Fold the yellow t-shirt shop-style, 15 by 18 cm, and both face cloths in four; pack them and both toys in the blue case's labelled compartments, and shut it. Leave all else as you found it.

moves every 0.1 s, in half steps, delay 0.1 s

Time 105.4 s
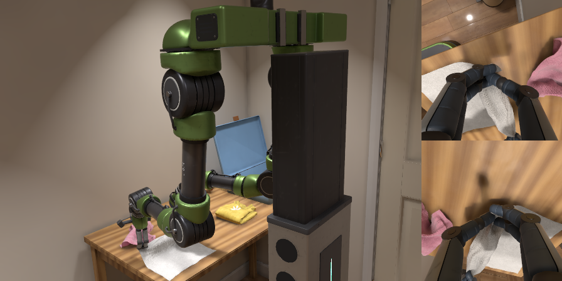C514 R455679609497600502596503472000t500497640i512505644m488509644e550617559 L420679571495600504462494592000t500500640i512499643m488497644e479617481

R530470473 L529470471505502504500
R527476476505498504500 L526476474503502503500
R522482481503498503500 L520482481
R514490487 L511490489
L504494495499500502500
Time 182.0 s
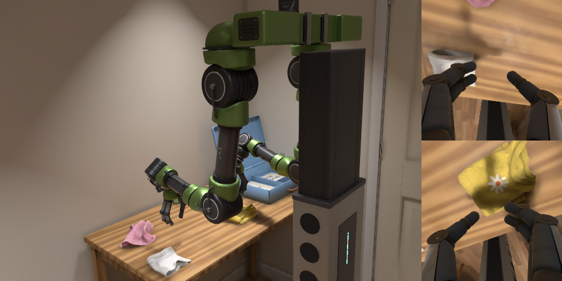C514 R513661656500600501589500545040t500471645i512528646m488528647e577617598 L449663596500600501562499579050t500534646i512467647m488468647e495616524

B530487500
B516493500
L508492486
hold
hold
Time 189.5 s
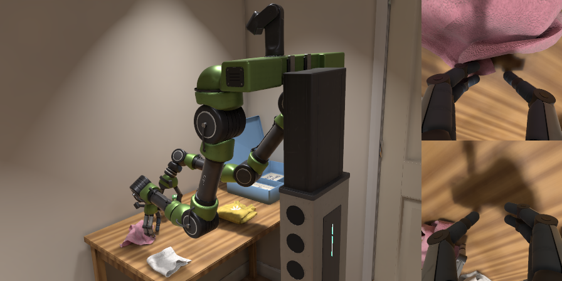C514 R437677662500600500593500537040t500471645i512528646m488528647e530630627 L424690616499600495535505594038t500528645i512473647m488473647e480642542

L501508496
hold
hold
L500504500498490501500
L497504503496482501500
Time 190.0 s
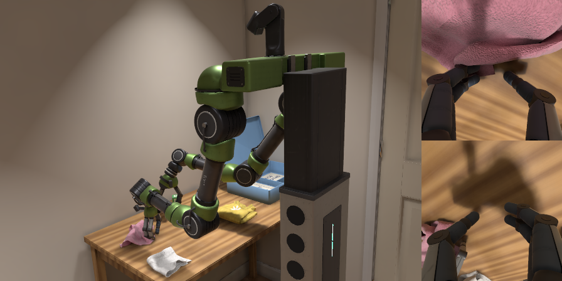C514 R437677662500600500593500537040t500471645i512528646m488528647e529630627 L424691616499600496534504594038t500528645i512473647m488473647e480642541

L496504505493474502500t500501501
L495504505493472502500t500499501i500502500m500502500
L496504501t500496499i500505499m500505499
L497504497498488501500t500488496i500511497m500511497
L498504493t500478491i500518494m500518494
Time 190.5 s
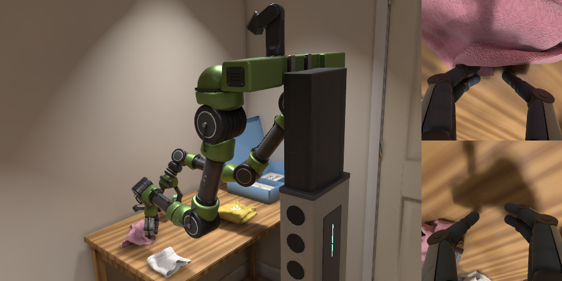C514 R437677662500600500593500537040t500471645i512528646m488528647e529630627 L423691617499600493519507598031t500524644i512476646m488476646e481642542

L499502489t500477491i500519494m500519494
L501498490t500480491i500518494m500518494
L500498492t500492498i500509498m500509498
L502498492t500499502i500504501m500504501
L500498494t500501503i500502501m500501501
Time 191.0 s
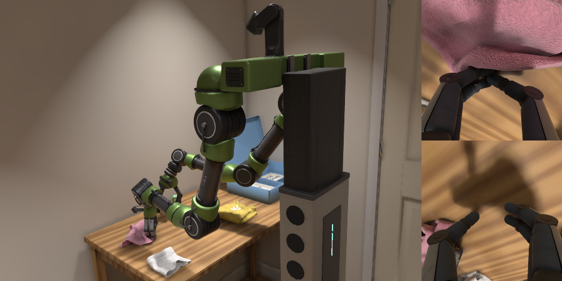C514 R437677661500600500593500537040t500471645i512528646m488528647e530630627 L422691615499600493517508598000t500502637i512495641m488495641e481642541

L500498492t500501503i500501501m500501501
L500498494t500499501i500503500m500503500
L502498492t500498500
L502498492t500495498i500506498m500506498
L500498492t500490496i500509496m500509496
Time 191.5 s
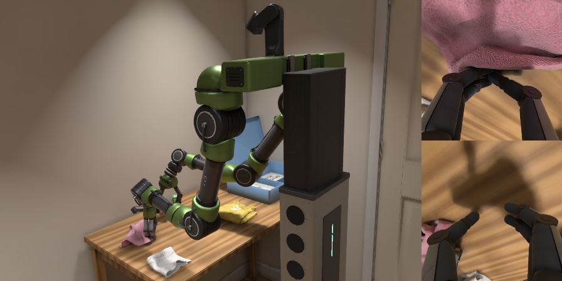C514 R437677662500600500593500537040t500471645i512528646m488528647e530630627 L422691614499600493517508598000t500503640i512495643m488495643e482642540

L500500494t500488494i500512495m500512495
L500500494t500482489i500517491m500517491
L502500494t500481488i500518490m500518490
Li500518490m500518490
hold
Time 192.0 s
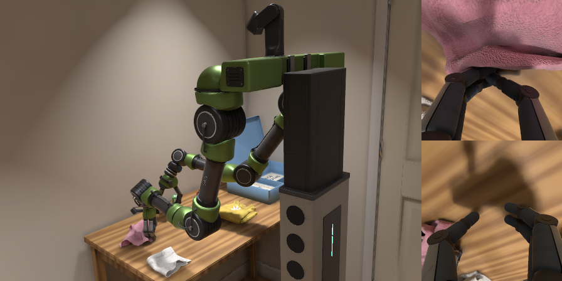C514 R437677662500600500593500537040t500471645i512528646m488528647e530630627 L422691612499600493517508598000t500498638i512498643m488498643e482642540

hold
Lt500483489
Lm500517491
Li500517491
hold
Lt500482488m500517490
Li500517490m500517490
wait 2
R499500496502498501500 L504492499504502501500
R496500493502496501500 L509484498508502502500i500518490
R491500487500492500500 L512474495514502502500
R488500484500490500500 L515468490516502502500
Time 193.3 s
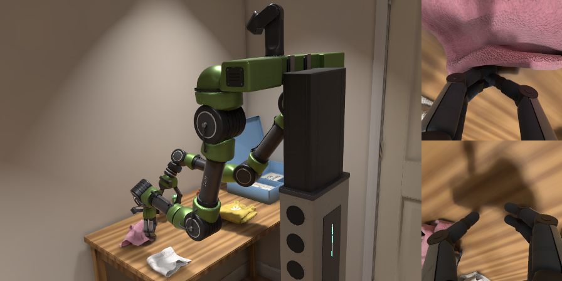C514 R437677661500600500592500539040t500471645i512528646m488528647e529630627 L422690612498600495518505598000t500498639i512499643m488499643e483643538

R486502484500488500500 L519464484518504503500m500518490
R486502484500488500500 L519462482517506505500
R486500484500488500500 L519464476517506505500
R486500484500488500500 L519464470515506504500
R486502482500488500500 L519466462515508504500
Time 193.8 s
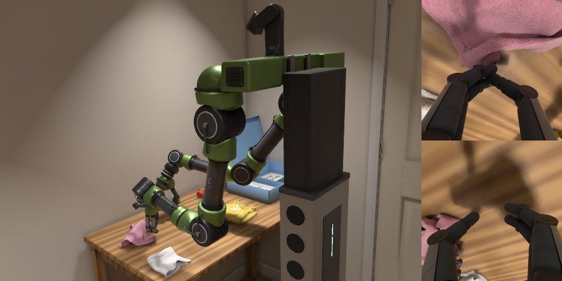C514 R433678658500600500589500546040t500471645i512528646m488528647e526628627 L426682609495600508521493597000t500498639i512500643m488500643e490645531

R486502484500490500500 L518466457513508504500t500485491i500514492m500514492
R487500486500492500500 L515472461512506503500t500491495i500509495m500509495
R491500489500494500500 L512478470510504503500t500496498i500504498m500504498
L507488481t500502501i500499500m500500501
L505492491502502501500t500508503i500495502m500495502
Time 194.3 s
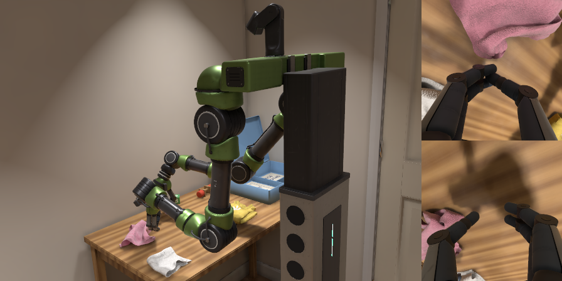C514 R430678655501600500585499552040t500471645i512528646m488528647e523626627 L429676602493598518526484595000t500499640i512498644m488498644e496646525

R502498499499498502500 Lt500509504i500495502m500495502
Li500495502
hold
L500498500t500505503i500499502m500500502
R499498496501498502500t500505499i500497499m500496499 L487496494502504501500t500501502i500502501m500501501
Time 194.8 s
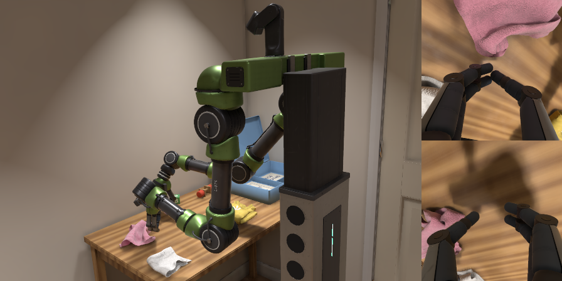C514 R430678654500600500585500553040t500471645i512528646m488528647e523626627 L429676601493598518527484595000t500508643i512493646m488493646e496646525

R494498492500496506500t500503500i500497500m500497500 L472492488502510501500
R488498484499494510500t500506498i500495499m500495499 L451490480504518501500t500498501
R482498481499492512500t500515495i500488497m500488497 L438488477504524501500t500501500m500501500
R481498478498490514500t500503501i500496501m500496501 L430490477504526501500t500488494i500511495m500511495
R486498484i500498501m500499501 L448492484502520501500t500476485i500521489m500521489
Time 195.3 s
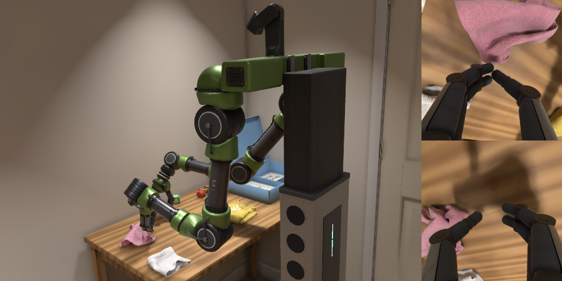C514 R428678652494600500582505556021t500482642i512520645m488520645e524627626 L420674598495598521537482591000t500508645i512495647m488495647e488645529

Rt500505499i500495499m500495499 Lt500470479i500526484m500526484
Rt500498501i500500501m500501501 L494496498t500479486i500518489m500519489
R502498499499500502500i500501501m500501501 L502498499500500500500t500488492i500511493m500512493
Lt500495497i500505497m500505497
Lt500501500i500501500m500501500
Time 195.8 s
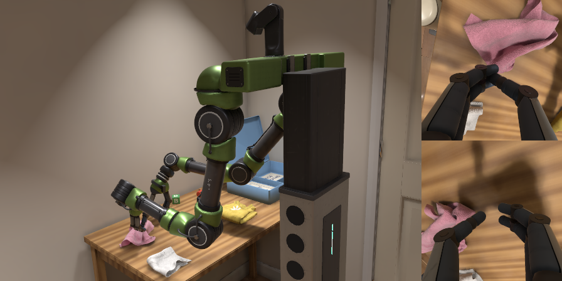C514 R426678650491600499581508558023t500479645i512520646m488520647e524627626 L415674596497598522543482588000t500500641i512502644m488502644e484644530

Rt500501500i500499500m500499500 L498498499t500506502i500496502m500496502
R497498495499498502500t500505499i500496499m500496499 L485498494502504501500t500507503i500495502m500496502
R494498490500496506500t500504500i500496500m500496500 L470498490502510501500m500496502
R488498484499492510500t500507497i500494498m500493498 L450500484504516501500t500506502
R484498481499490512500t500515494i500488496m500487496 L438504485504520501500m500496501
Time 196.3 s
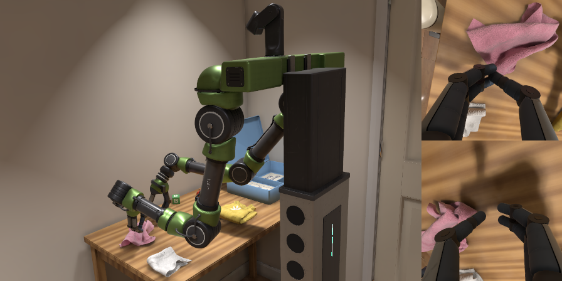C514 R425678649488599499579511560016t500483645i512516646m488516646e525627625 L411674595498597523547481586000t500503641i512499645m488499646e480643531

R483498479498490514500t500501500i500499500m500498500 L431506487506522502500i500496502
R481498478498490516500t500506498i500495498m500495498 L432508492506524502500
R481498478498490516500t500496504i500501503m500502503 L436510499506524500500t500506502
R483498479498490516500t500501500i500499500m500498500 L438514506506524502500
R483498479498490514500t500511495i500491497m500490496 L441520513506522502500i500499500
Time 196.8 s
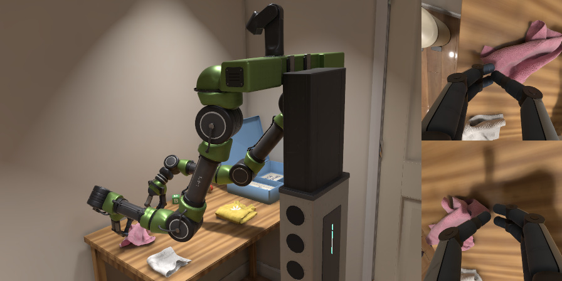C514 R420678644477597496573520566005t500489644i512511646m488510646e525628624 L396676594502596528561477576000t500509643i512496647m488496646e465638535

R483498479498490514500t500501502i500497501m500497501 L443526518506522502500t500488494i500510494m500510495
R486498484499492512500m500499502 L454526516504518501500t500476485i500520488m500520489
R491498487497494510500t500497504i500501503m500501503 L469522514504514501500t500472481i500523485m500523485
R498498493498496506500t500502501i500497501m500498501 L485512508t500482489i500516491m500516491
Rt500504499i500497499m500497499 Lt500491495i500509495m500509495
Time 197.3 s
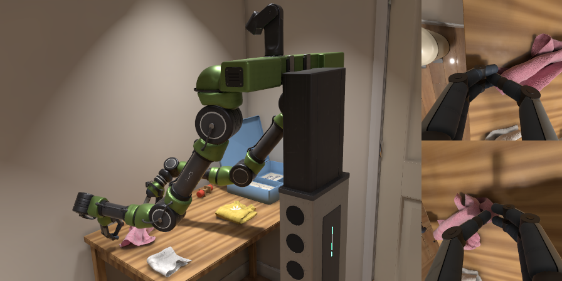C514 R416678641470595493567526569000t500491645i512507647m488506647e525628624 L386682597505595531570475567000t500500638i512501643m488502643e453631539

Rt500514493i500488495m500488495 Lt500497499i500504499m500504499
R502498501t500525485i500480489m500479489 Lt500502501i500500501m500499501
Rt500529479i500476486m500475485 Lt500508504i500495503m500495503
Rt500522486i500482490m500481489 Lt500508503i500495502m500494502
Rt500513492i500488494m500488493 L502500501m500495502
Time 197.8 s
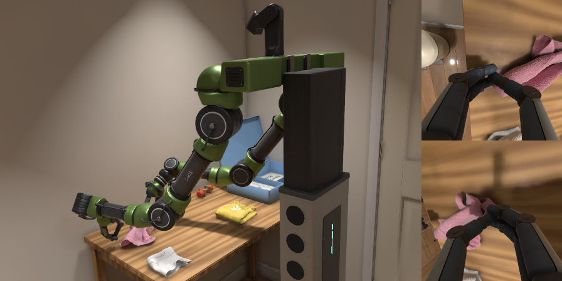C514 R416678641470595493567526570000t500501641i512500644m488499644e525628624 L386682597505595531570475567000t500504640i512499645m488499645e452631539

R499502496t500506496i500494497m500494497 L502504501
R496508491t500500499i500499500m500499500 L502510501i500498501m500499501
R494516486t500495502i500504502m500504502 L503516503t500488494i500510495m500511494
R492522485t500494503i500504502m500504502 L505520505t500476486i500520489m500521488
R495526488t500495502i500504501 L507520506t500473482i500523485m500524485
